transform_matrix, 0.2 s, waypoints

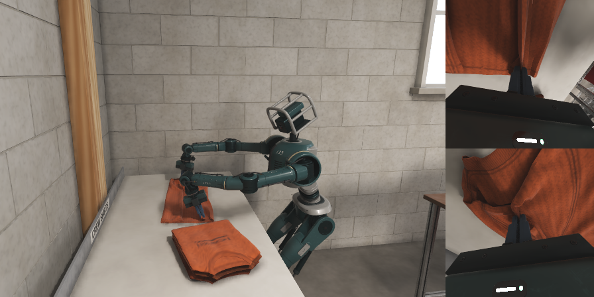R 641 -332 846, 16 0 -99, -90 41 -14, 3. L 559 195 832, -33 1 -94, -94 5 33, 2. Base. Camera 670 1663 1527, -14 -96 -23, -99 14 0
right matrix: -0.407 -0.900 0.155 0.641 -0.911 0.412 0.003 -0.332 -0.067 -0.140 -0.988 0.846; gripper: 0.003
left matrix: -0.054 -0.941 -0.335 0.559 -0.998 0.054 0.010 0.195 0.009 0.335 -0.942 0.832; gripper: 0.002
base: 0.000 0.000 0.000

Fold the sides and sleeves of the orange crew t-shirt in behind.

right matrix: -0.393 -0.899 0.193 0.648 -0.916 0.401 0.000 -0.337 -0.077 -0.177 -0.981 0.840; gripper: 0.000
left matrix: -0.056 -0.943 -0.327 0.557 -0.998 0.054 0.014 0.196 0.005 0.328 -0.945 0.830; gripper: 0.000
base: 0.001 0.000 0.000
